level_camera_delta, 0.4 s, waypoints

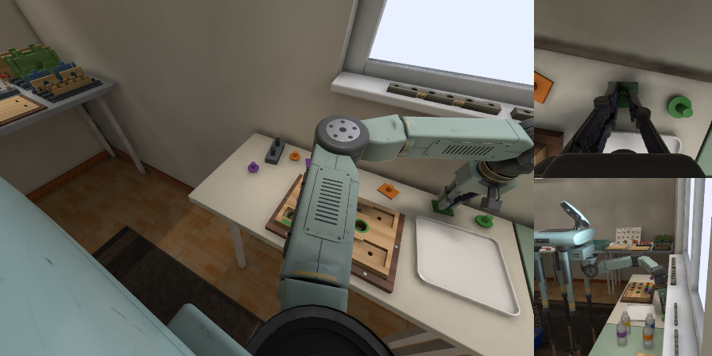R 512 480 359, 6 98 18, 94 0 -34, 15. Base. Camera 514, 0 73 68, 100 0 0

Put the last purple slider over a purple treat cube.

R499490499500500500493 B500500500
